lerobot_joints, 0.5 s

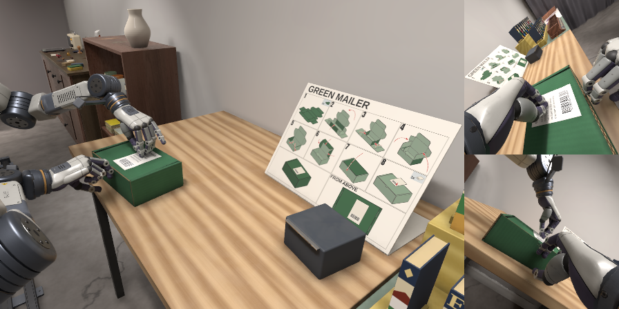R joints 24 43 -90 126 -56 -83 95, 403 -98 847, 67 4 -74, 74 5 67, 30, tips 15 24 124, 24 69 125, 6 69 125, -10 40 66, -21 39 60. L joints 41 13 -49 91 59 -63 -24, 527 -87 892, 6 -20 -98, -27 94 -21, 0, tips 14 -46 122, 20 -52 126, 4 -49 124, -13 -51 122, -28 -104 102. Torso joints 713. Base. Camera 209 -900 1293, 56 70 -44, 78 -63 0
{"right_j1.pos": 23.6, "right_j2.pos": 42.7, "right_j3.pos": -90.3, "right_j4.pos": 126.3, "right_j5.pos": -56.4, "right_j6.pos": -83.2, "right_j7.pos": 94.6, "right_grip.pos": 31, "right_thumb_x.pos": 14.9, "right_thumb_y.pos": 24.4, "right_thumb_z.pos": 124.4, "right_index_x.pos": 23.8, "right_index_y.pos": 69.3, "right_index_z.pos": 125.5, "right_middle_x.pos": 6.1, "right_middle_y.pos": 68.7, "right_middle_z.pos": 125.0, "right_ring_x.pos": -10.0, "right_ring_y.pos": 40.2, "right_ring_z.pos": 65.8, "right_little_x.pos": -21.1, "right_little_y.pos": 39.3, "right_little_z.pos": 59.5, "left_j1.pos": 41.4, "left_j2.pos": 13.1, "left_j3.pos": -49.0, "left_j4.pos": 91.4, "left_j5.pos": 59.3, "left_j6.pos": -63.2, "left_j7.pos": -24.1, "left_grip.pos": 0, "left_thumb_x.pos": 13.9, "left_thumb_y.pos": -46.5, "left_thumb_z.pos": 122.2, "left_index_x.pos": 20.1, "left_index_y.pos": -52.5, "left_index_z.pos": 126.0, "left_middle_x.pos": 3.9, "left_middle_y.pos": -48.8, "left_middle_z.pos": 124.2, "left_ring_x.pos": -12.6, "left_ring_y.pos": -51.2, "left_ring_z.pos": 122.0, "left_little_x.pos": -27.8, "left_little_y.pos": -103.8, "left_little_z.pos": 102.5, "t1.pos": 713.1, "forward.pos": 0.0, "left.pos": 0.0, "turn_left.pos": 0.0}

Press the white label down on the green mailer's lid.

{"right_j1.pos": 23.8, "right_j2.pos": 42.7, "right_j3.pos": -90.2, "right_j4.pos": 126.3, "right_j5.pos": -56.1, "right_j6.pos": -83.1, "right_j7.pos": 94.6, "right_grip.pos": 32, "right_thumb_x.pos": 14.7, "right_thumb_y.pos": 24.2, "right_thumb_z.pos": 124.3, "right_index_x.pos": 23.8, "right_index_y.pos": 69.1, "right_index_z.pos": 125.5, "right_middle_x.pos": 6.2, "right_middle_y.pos": 71.3, "right_middle_z.pos": 125.6, "right_ring_x.pos": -10.1, "right_ring_y.pos": 40.2, "right_ring_z.pos": 65.6, "right_little_x.pos": -21.1, "right_little_y.pos": 39.4, "right_little_z.pos": 59.2, "left_j1.pos": 36.2, "left_j2.pos": 15.8, "left_j3.pos": -50.8, "left_j4.pos": 102.6, "left_j5.pos": 53.9, "left_j6.pos": -64.3, "left_j7.pos": -16.8, "left_grip.pos": 0, "left_thumb_x.pos": 17.1, "left_thumb_y.pos": -61.6, "left_thumb_z.pos": 114.4, "left_index_x.pos": 20.4, "left_index_y.pos": -38.9, "left_index_z.pos": 120.0, "left_middle_x.pos": 4.3, "left_middle_y.pos": -45.2, "left_middle_z.pos": 122.8, "left_ring_x.pos": -12.6, "left_ring_y.pos": -51.6, "left_ring_z.pos": 122.0, "left_little_x.pos": -27.9, "left_little_y.pos": -104.0, "left_little_z.pos": 102.9, "t1.pos": 713.0, "forward.pos": 0.0, "left.pos": 0.0, "turn_left.pos": 0.0}
